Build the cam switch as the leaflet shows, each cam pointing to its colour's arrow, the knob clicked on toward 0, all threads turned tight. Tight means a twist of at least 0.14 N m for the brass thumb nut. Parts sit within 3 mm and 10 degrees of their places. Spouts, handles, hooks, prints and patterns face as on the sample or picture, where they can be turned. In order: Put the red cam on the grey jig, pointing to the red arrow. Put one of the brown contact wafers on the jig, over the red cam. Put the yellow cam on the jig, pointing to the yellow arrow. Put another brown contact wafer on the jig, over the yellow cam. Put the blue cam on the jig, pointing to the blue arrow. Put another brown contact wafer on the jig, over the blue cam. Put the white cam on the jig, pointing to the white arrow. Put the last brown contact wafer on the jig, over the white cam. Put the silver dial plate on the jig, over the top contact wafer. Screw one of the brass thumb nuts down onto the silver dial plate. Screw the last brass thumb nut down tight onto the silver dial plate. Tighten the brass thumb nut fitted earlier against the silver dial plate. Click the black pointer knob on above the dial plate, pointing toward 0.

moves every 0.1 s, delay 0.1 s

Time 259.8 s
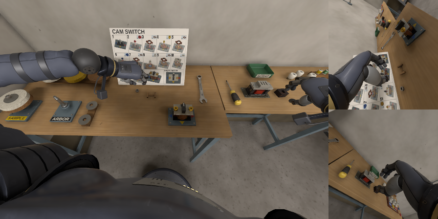C556 R619580326532582548496450587029t515524625i524569625m506569625r490540566l479539560e634549206 L466592356504588547402513485024t515473624i523433626m506433626r490460566l479461559e374538295 E514556

L469502514508497499500
L478501510506497499500
L485501506504498499500
L492501503
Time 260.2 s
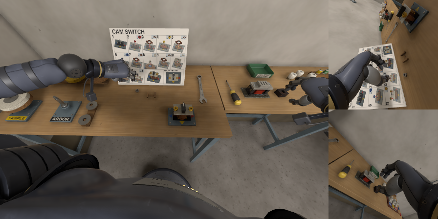C556 R619580326532582548496450587029t515524625i524569625m506569625r490540566l479539560e634549206 L454593362504582556403516483024t515473624i523433626m506433626r490460566l479461559e367546283 E514556

hold
hold
hold
hold
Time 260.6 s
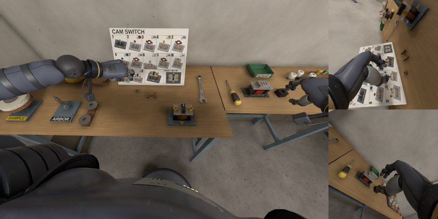C556 R619580326532582548496450587029t515524625i524569625m506569625r490540566l479539560e634549206 L453593362504582557403517483024t515473624i523433626m506433626r490460566l479461559e367547282 E514556

hold
hold
hold
hold
